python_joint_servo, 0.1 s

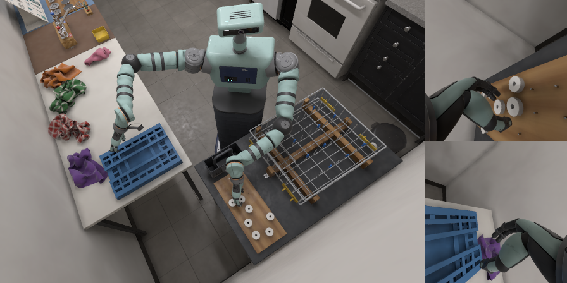R joints 86 93 -80 92 89 -81 62, 526 -534 1101, -12 -32 -94, 94 -34 0, 45, tips 13 10 105, 20 68 105, 6 68 105. L joints 76 19 -64 55 56 -87 71, 657 77 918, 3 34 -94, -100 8 0, 45, tips 12 -11 104, 20 -68 105, 6 -68 105. Torso joints 278. Base. Camera 932 92 2101, -42 -15 -89, -16 98 -10
right.servo_j([1.495, 1.626, -1.389, 1.598, 1.552, -1.416, 1.074])
right.gripper.move(0.045)
right.move_thumb(0.013, 0.010, 0.105)
right.move_index(0.020, 0.068, 0.105)
right.move_middle(0.006, 0.068, 0.105)
left.servo_j([1.331, 0.323, -1.116, 0.967, 0.982, -1.524, 1.244])
left.gripper.move(0.045)
left.move_thumb(0.012, -0.011, 0.104)
left.move_index(0.020, -0.068, 0.105)
left.move_middle(0.006, -0.068, 0.105)
torso.move(0.278)
base.move(0.000, 0.000, 0.000)

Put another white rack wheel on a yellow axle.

right.move_thumb(0.013, 0.010, 0.104)
left.servo_j([1.324, 0.316, -1.120, 0.957, 0.970, -1.509, 1.244])
left.move_thumb(0.012, -0.010, 0.104)
left.move_index(0.020, -0.069, 0.105)
